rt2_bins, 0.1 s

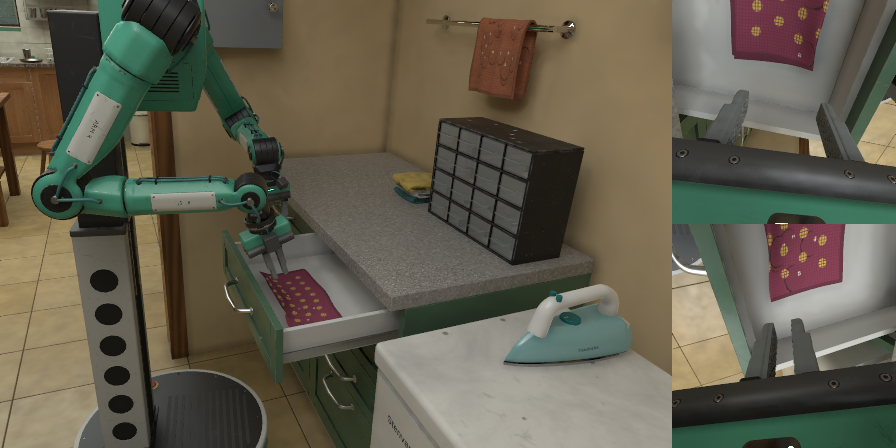R 290 -247 924, 30 6 -95, 93 20 31, 15. L 305 38 928, 9 1 -100, -98 -17 -9, 68. Base. Camera 151 -1316 1485, 23 90 -38, 97 -23 5

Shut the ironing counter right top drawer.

0 118 126 127 132 117 131 235 128 131 133 129 127 128 84 128 128 128
